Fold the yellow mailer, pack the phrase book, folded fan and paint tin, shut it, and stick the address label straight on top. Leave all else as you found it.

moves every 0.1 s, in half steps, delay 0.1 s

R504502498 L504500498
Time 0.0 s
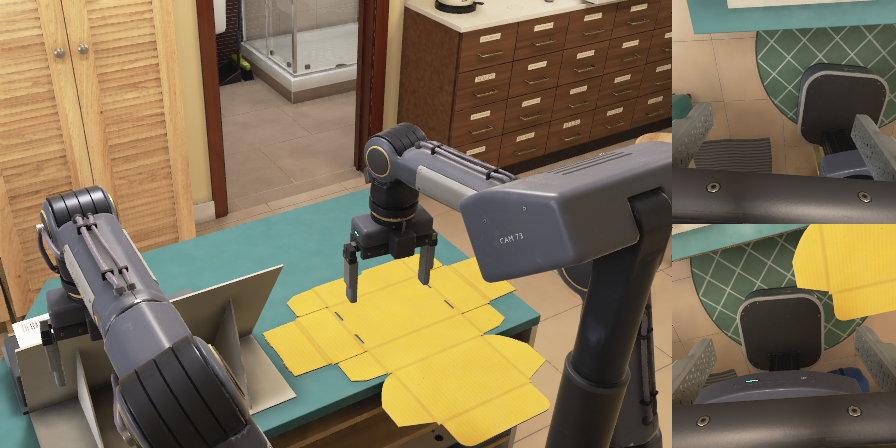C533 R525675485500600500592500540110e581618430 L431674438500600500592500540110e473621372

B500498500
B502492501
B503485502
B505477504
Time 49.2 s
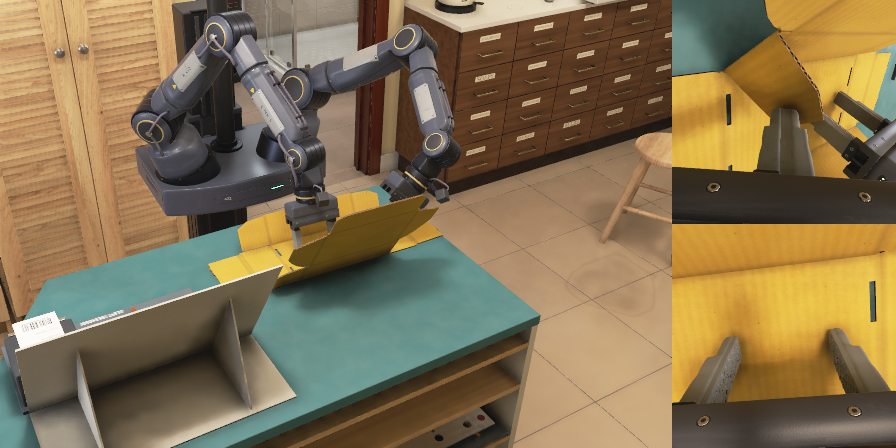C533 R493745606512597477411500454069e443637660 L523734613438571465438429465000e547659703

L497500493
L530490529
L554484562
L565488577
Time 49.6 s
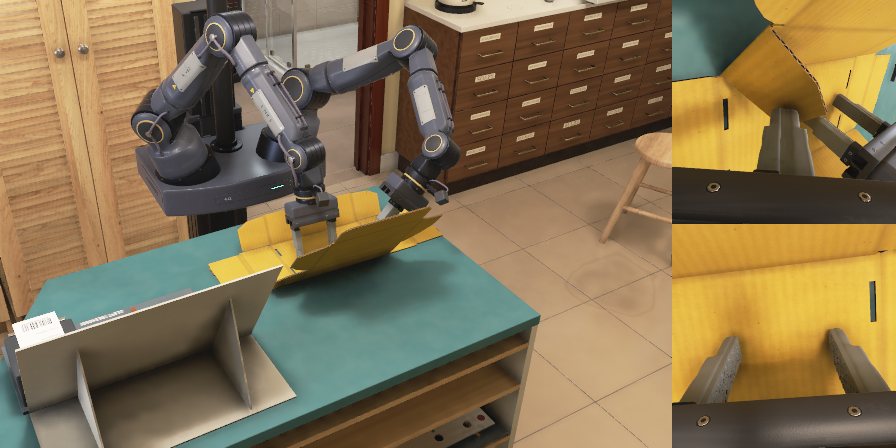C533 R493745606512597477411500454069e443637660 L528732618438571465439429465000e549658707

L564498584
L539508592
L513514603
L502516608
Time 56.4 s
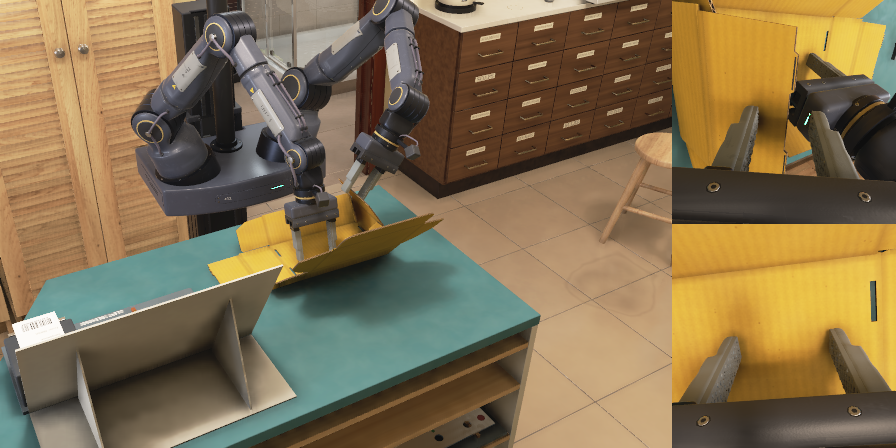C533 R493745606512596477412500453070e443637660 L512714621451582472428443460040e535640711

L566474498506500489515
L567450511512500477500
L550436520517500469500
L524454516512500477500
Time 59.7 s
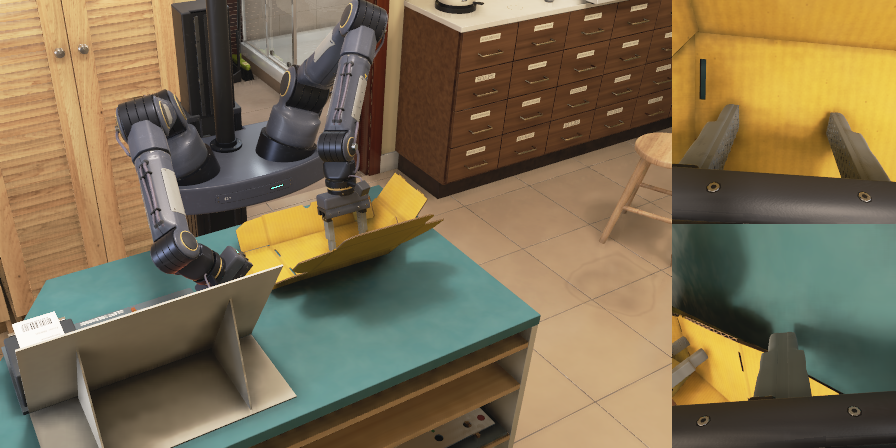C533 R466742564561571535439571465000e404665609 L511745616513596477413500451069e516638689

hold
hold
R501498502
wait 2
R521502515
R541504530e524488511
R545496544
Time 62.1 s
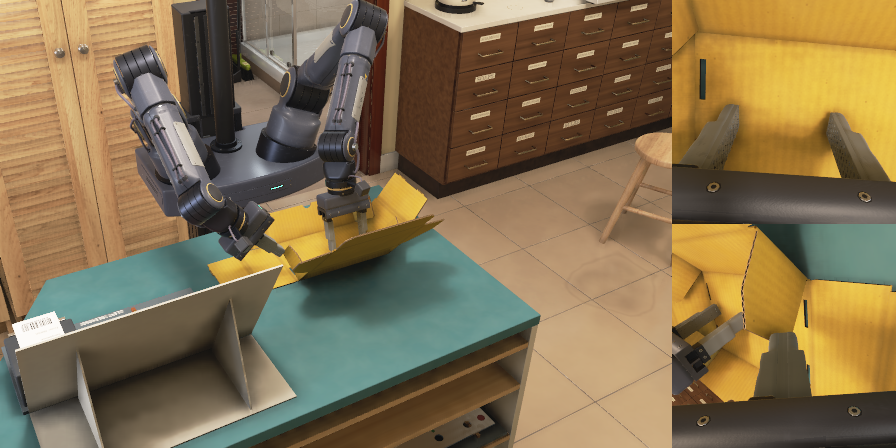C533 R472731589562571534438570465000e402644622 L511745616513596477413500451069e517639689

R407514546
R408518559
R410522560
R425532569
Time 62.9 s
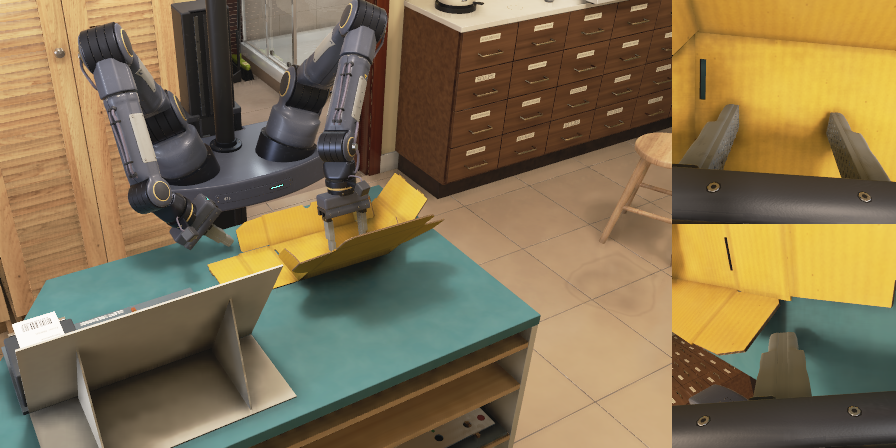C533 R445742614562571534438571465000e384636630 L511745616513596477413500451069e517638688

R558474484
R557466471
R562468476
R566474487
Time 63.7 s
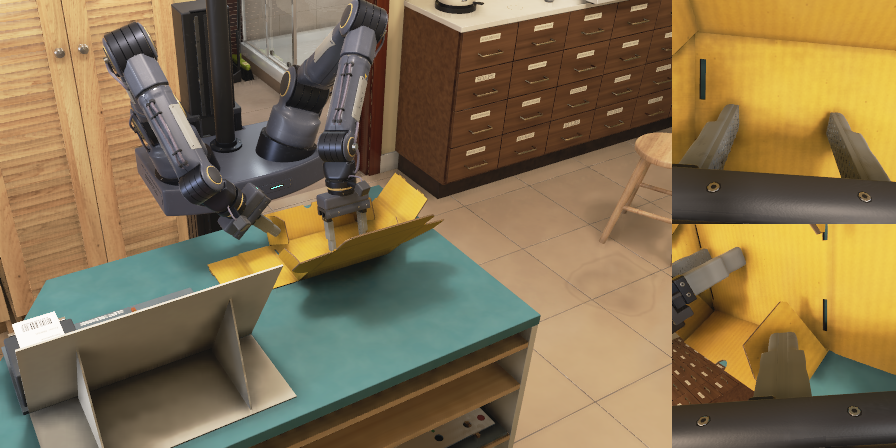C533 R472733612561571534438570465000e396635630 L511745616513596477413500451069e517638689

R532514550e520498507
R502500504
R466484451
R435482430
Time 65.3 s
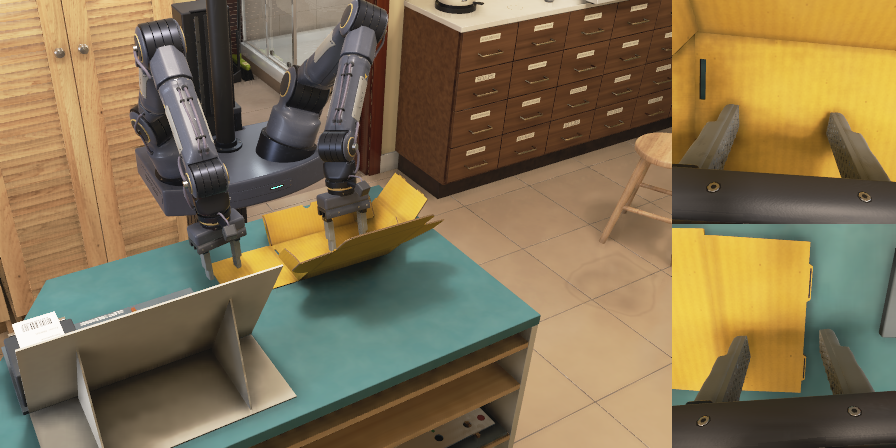C533 R444742584507600504419508442055e411634635 L511745616513596477413500451069e517638689

hold
R501502502
R503514503
R505524502
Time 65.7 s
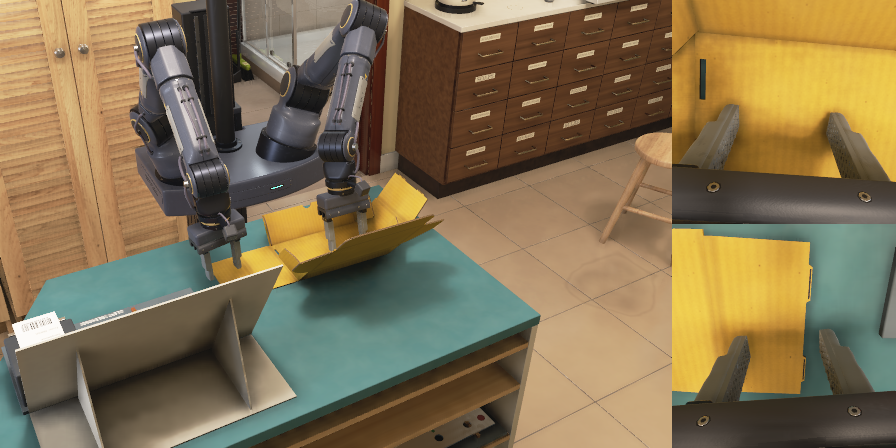C533 R444742584507600503419508442055e411634635 L511745616513596477413500451069e517638689

R508520503
R509512505
R509504507
R513502510
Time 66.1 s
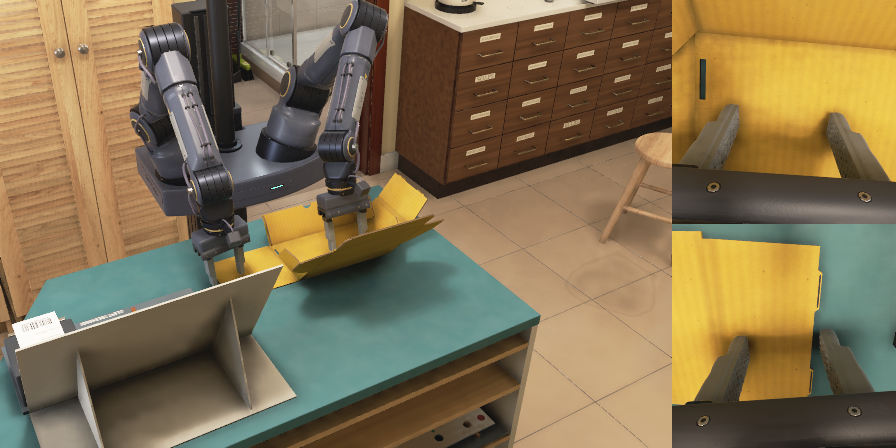C533 R446746585506600503419507442055e413636634 L511745616513596477413500451069e517638689

R515502509
R512500508
R512494508493500494500
R513488510487500490500
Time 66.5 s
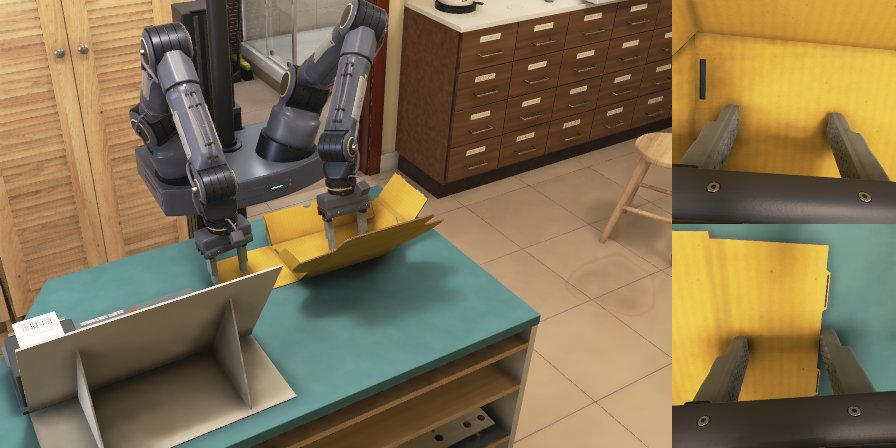C533 R447746585506600502418506443056e414636635 L511745616513596477413500451069e517638689

R515484509480504484500
R514486507479510481500
R516488506479518481500
R515488505483526481500
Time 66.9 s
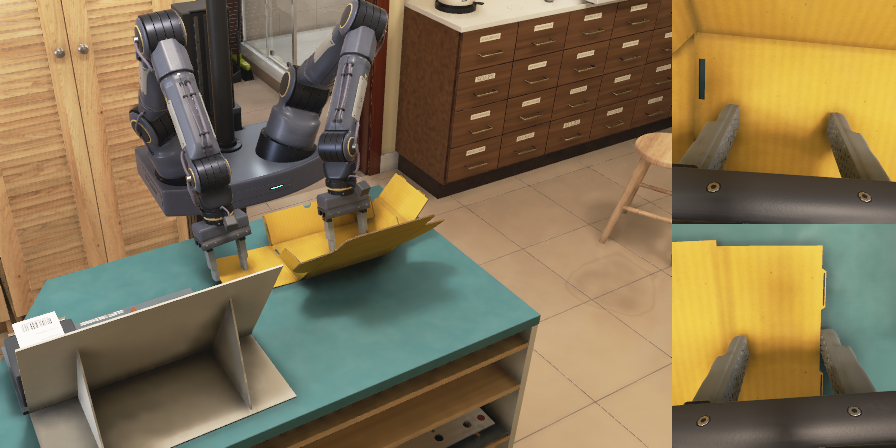C533 R448743585515598486415505447056e411631640 L511745616513596477413500451070e517638689

R515482505495522483500
R513476505508514488500e485494506
R515472509519502490500e480500493
R516470513528492490500
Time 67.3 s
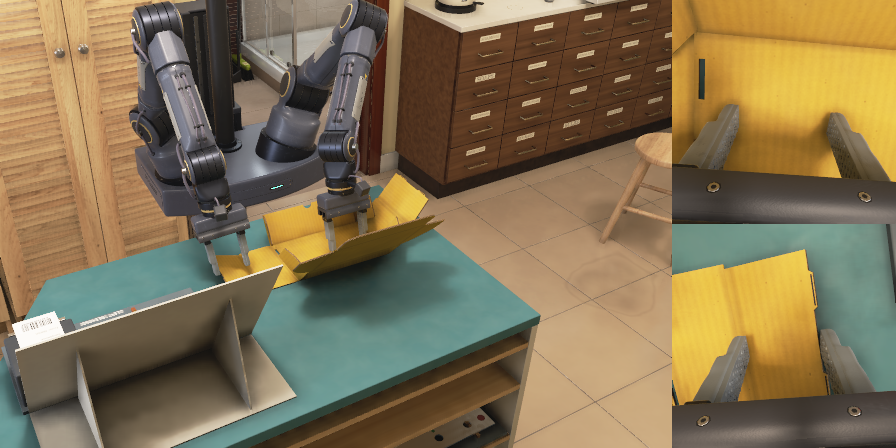C533 R449739585521596481410512459056e409628644 L511745616513596477413500451070e517638689

R520470517534486488500
R526468520535482485494
R534448523534482483500
R541428526531486485490
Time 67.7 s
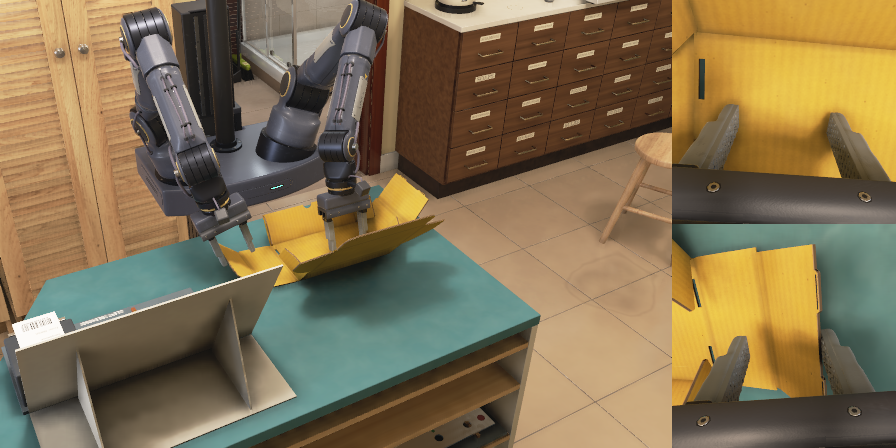C533 R453732588530595507416530455055e404630639 L511745616513596477413500451070e517638689

R547426530522492484500
R553434532513498484494
R559444536510500483500
R570456542510500483500
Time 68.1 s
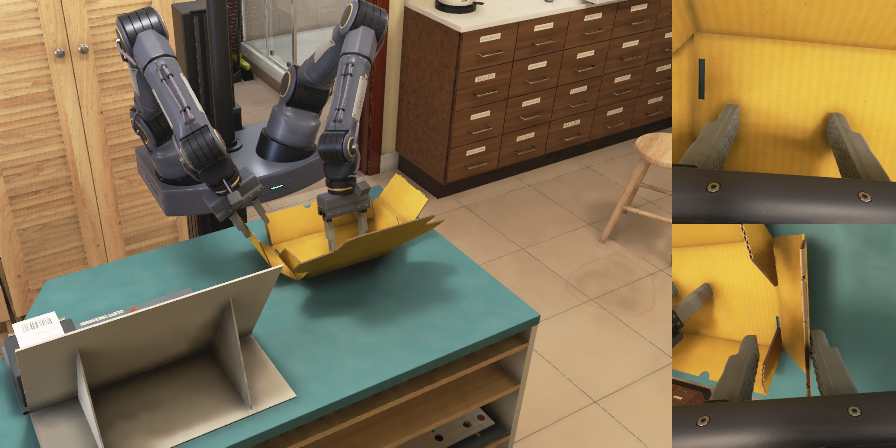C533 R464717594540589522422545456040e401630638 L511745616513596477413500451070e517638689

R575472544509500485500
R579484547508500488500
R573500543505500491500
R564510538502500495500
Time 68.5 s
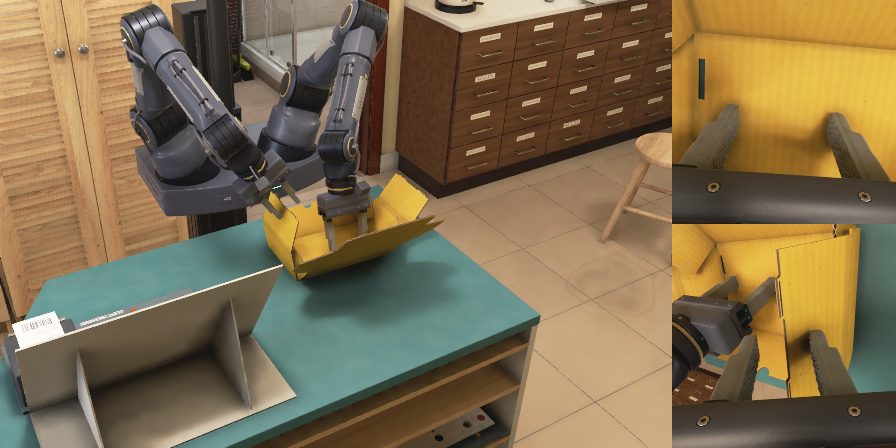C533 R480712603548583527427555459040e404629640 L511745616513596477413500451070e517638689

R543510525
R517502508501500497505
R474484465503500492500
R438468426506500489500
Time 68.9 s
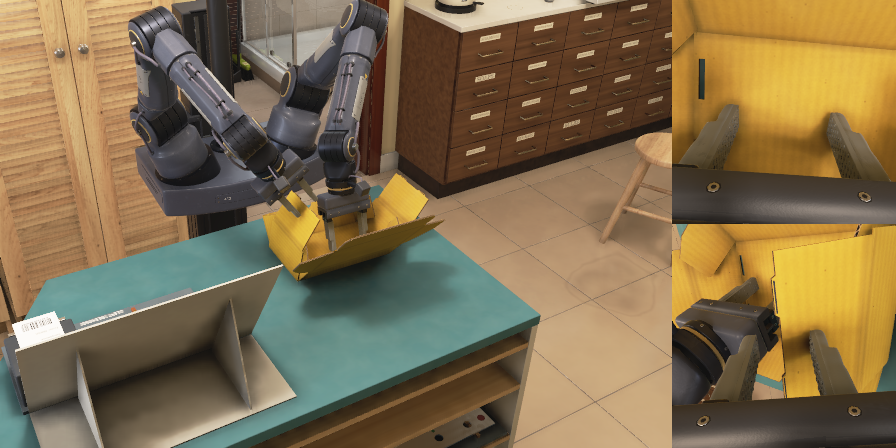C533 R487713606550582528429557460040e408630639 L511745616513596477413500451070e517638689

R412462420510500483500
R409464439511500480500
R441476468507500486500
hold
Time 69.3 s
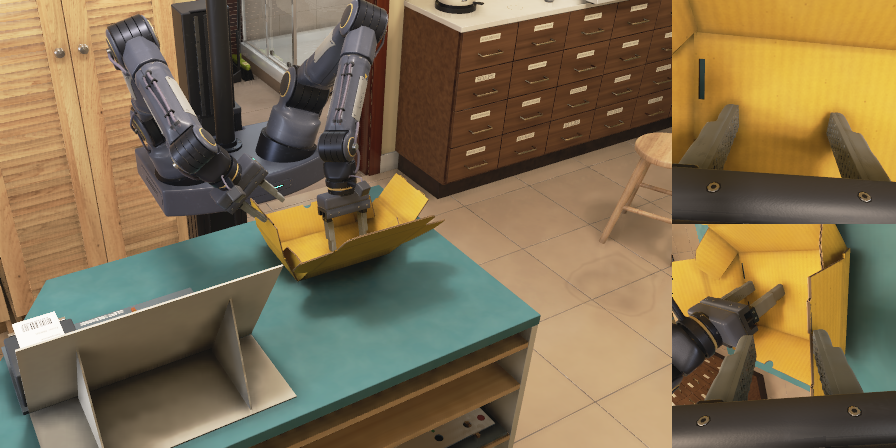C533 R469706591560573533436568464045e397633634 L511745616513596477413500451070e517638689

R501500502
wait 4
R500500500
hold
hold
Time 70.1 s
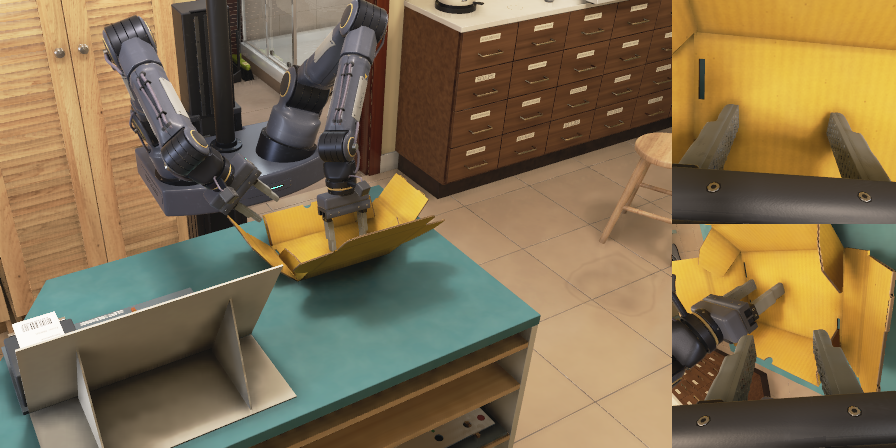C533 R468705591560572534437569465045e396633633 L511745616513596477413500451070e517638689

R478502490502500495497 L500490504502500499503
R453506476505500491495 L500458506502500499507
R434508467506500489500 L500420504
R428512463507498486500e480526469 L500402506500502500512
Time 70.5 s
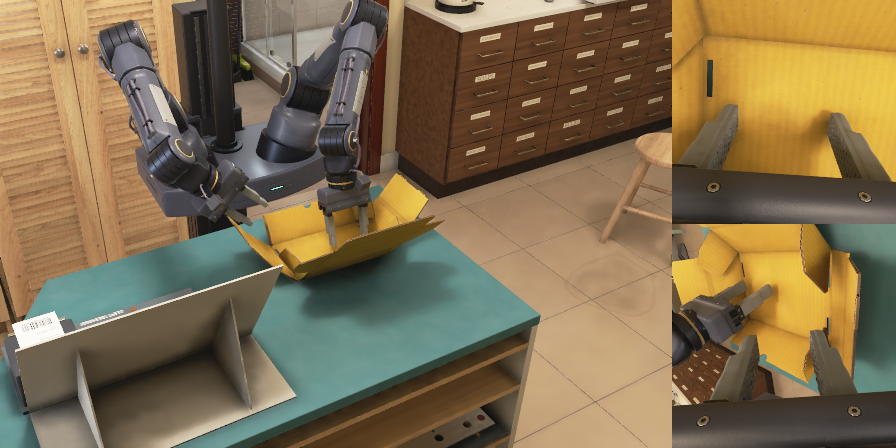C533 R462706587563569536440573466040e393634632 L511739617513597478413501451077e516637691

R430528462508498488500 L507406506503514501500
R443544468506500489500 L512424508507530501504
R466556482506500489500 L516452506509542501500
R485566495506500489500 L518474506511550500504
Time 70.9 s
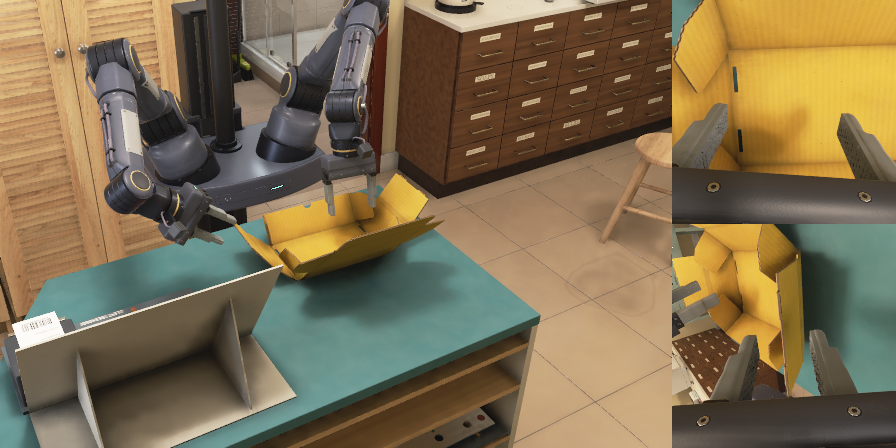C533 R448714579570560539448580470040e388641624 L513721618510597479406502465086e518632701

R496572500506500489500 L520488507511554500500
R498572501507500491500 L520492507510554498504e532522499
R504564505505500491500 L520494507510554498500e530524494
R509556507 L520494507511554500504
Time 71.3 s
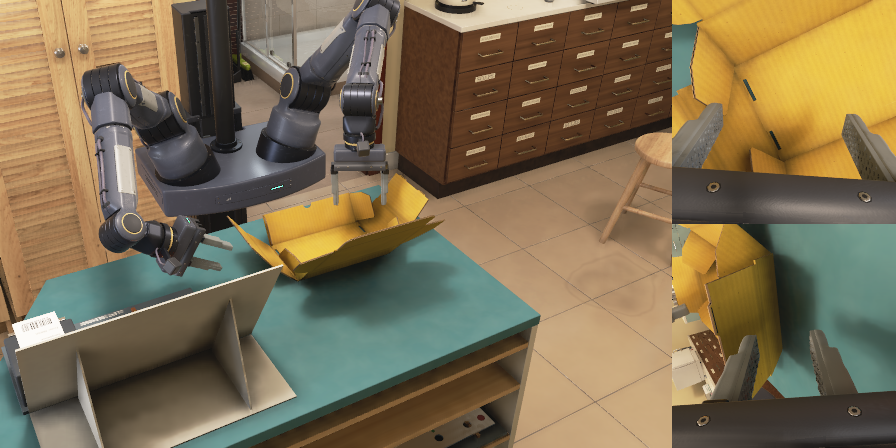C533 R447729578574552543455585474040e387651616 L517718619503599484400504505094e524634702

R507534506501502497500 L520496507511554500500
L520498507511554500504
R499498503500500500500 L520496507511554500500
R499498503 L521498508511554500505
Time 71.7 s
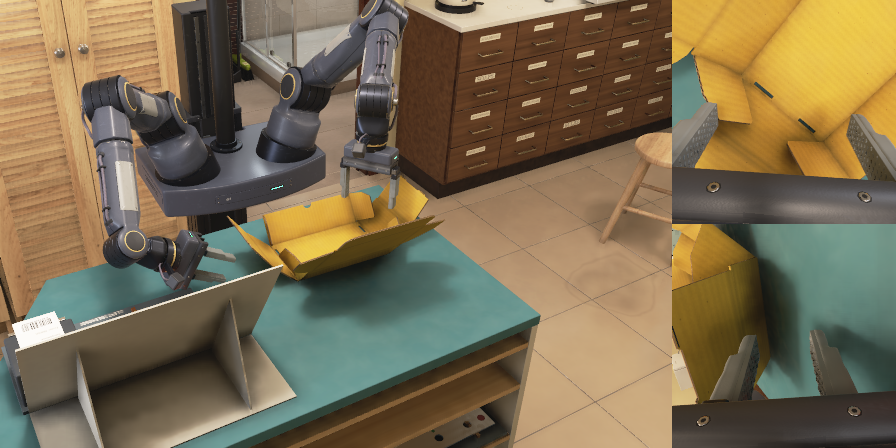C533 R448736579575550542456587475040e387656613 L522717620498600493411501546102e528639701

L521498508510554498500
L525502509510552498503
L529514512509548501500
L530524515507540501500
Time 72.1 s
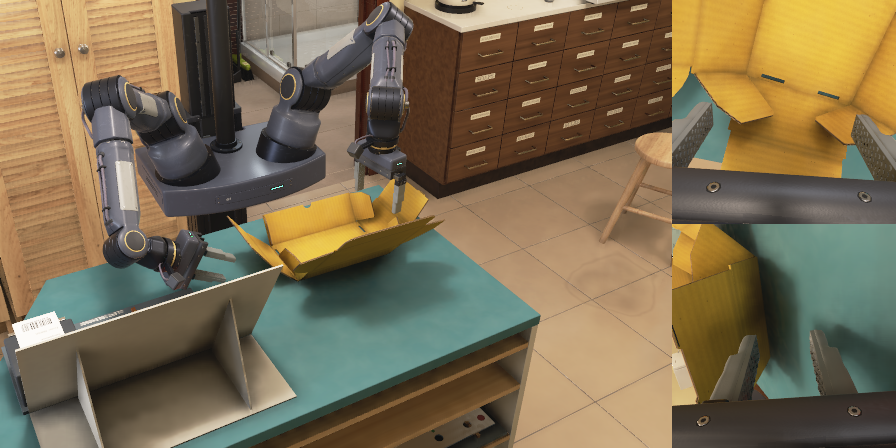C533 R448736579575550543456587475040e387656613 L528718621497600503440496580110e532644697

L522516510504524498500
L509506505
hold
hold
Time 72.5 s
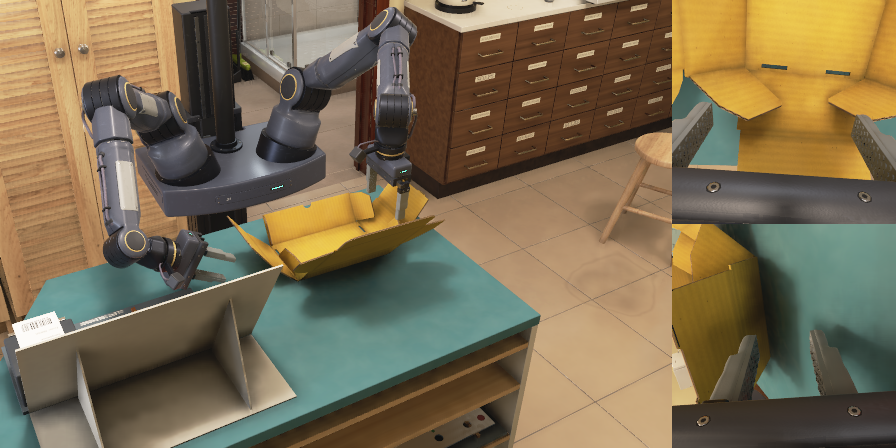C533 R448736579575550543456586475040e387656613 L531720623498600505449495586110e534646697

L499498503
hold
L500498504
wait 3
R502498504 L502512506
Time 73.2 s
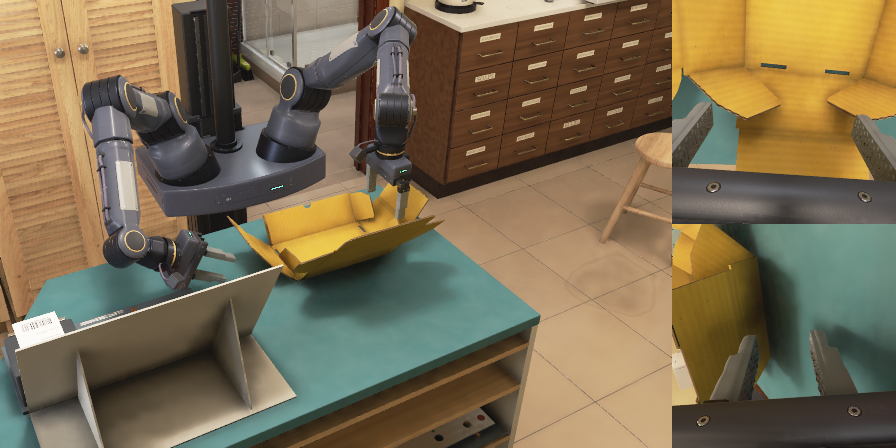C533 R448736579575550543456586475040e387656613 L531720623498600505449495586110e534646697

R504498505 L506526508
R507496506 L505526507503500501500
R508496508500500500503 L500518504505500502500
R510496509 L491508515504500505500
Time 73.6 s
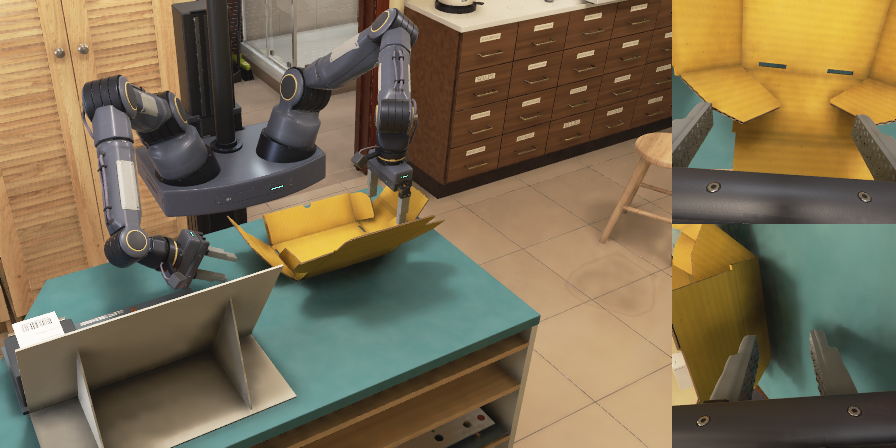C533 R449735579575550543456586475040e387656613 L532725624498600505449494586110e535647697

R514494512500500500505 L484504529503500503500
R515494511 L478508540505500502500
R515494509500500500507 L477514542e506494519
R515494511 L483522531498500501500
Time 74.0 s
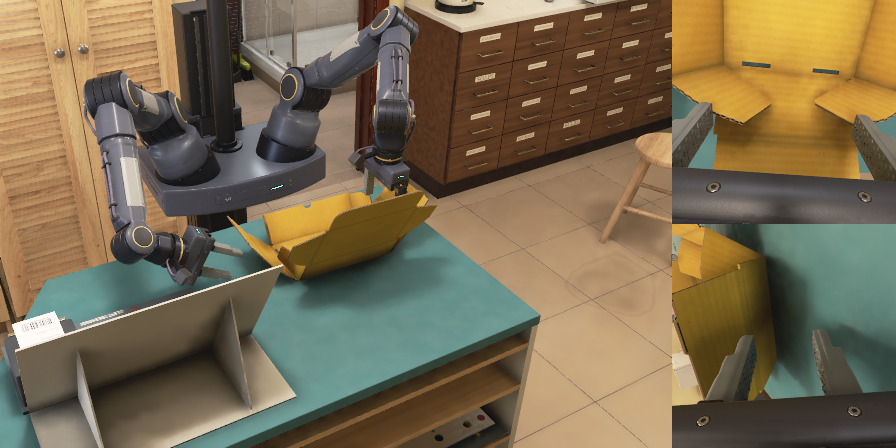C533 R451734581575550543456586475045e388655614 L529725628496600507448492585110e535645699

R515494511 L488526518492500497492
R515496509 L490522507
R517496508500500500505 L488522498503502501478
R517494510 L485524491500504500500
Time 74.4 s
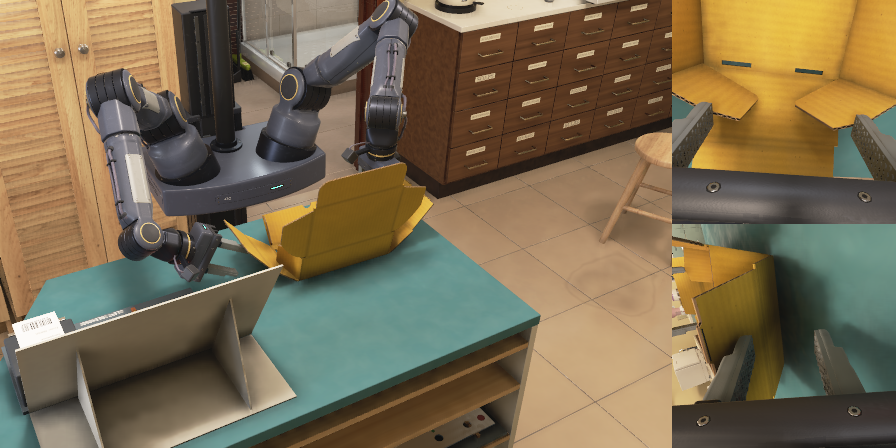C533 R455734583575550543456586475047e389654614 L526726632498600504448495586105e535643704

R515490511 L485524491497504499483
R514490512 L487526490
R515492509499500498505 L490526491495502498486
R514492507 L494530492
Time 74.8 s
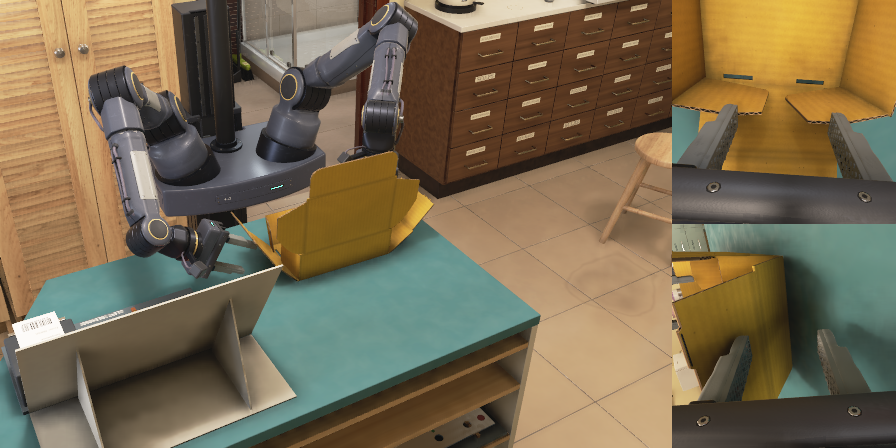C533 R458732585575550543456587476052e391652615 L524727630498600505451494587071e534644700

R513492510 L494530496494500496488
R510494509 L497534499494500496500
R510494509 L496528502495500498500
hold
